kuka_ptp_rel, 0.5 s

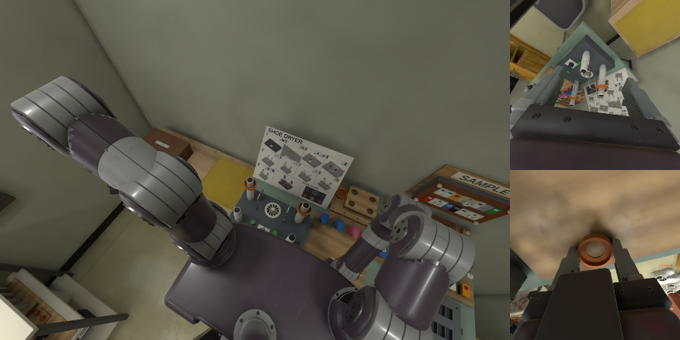R joints 8 67 55 89 0 -31 0, 215 -210 22, 1 0 -100, -14 -99 0, 55. L joints 85 12 39 103 21 50 -157, 144 436 353, 25 -37 -90, 82 57 -1, 94. Torso joints 905. Base. Camera 2 32 987, 47 24 -85, 45 -89 0

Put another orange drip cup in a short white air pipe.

R: PTP_REL {A1 -0.09, A2 -4.74, A3 0.81, A4 4.33, A5 0.01, A6 -0.39, A7 0.06}
R: GRIP(44.6)
